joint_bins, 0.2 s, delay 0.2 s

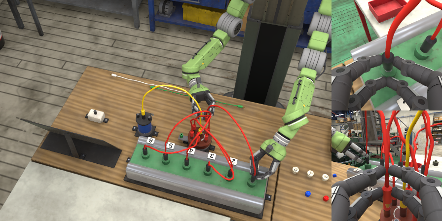R joints 23 -31 56 58 113 -63 8, 587 -193 994, 86 51 0, 51 -86 0, 2, tips 19 -8 144, 18 10 146, -18 12 145, -18 -12 145. L joints -6 26 31 37 36 -60 75, 784 56 955, 65 -33 -69, -49 -87 -4, 11, tips 17 14 145, 18 -13 146, -18 -5 145, -18 5 145. Torso joints 769. Base. Camera 1535 -44 2252, -58 -20 -79, -30 95 -2

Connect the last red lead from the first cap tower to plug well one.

128 128 128 128 128 128 128 0 128 128 128 128 128 128 128 128 128 128 128 128 128 129 127 127 128 129 128 0 128 123 125 128 133 122 128 133 122 128 122 122 128 128 128 128
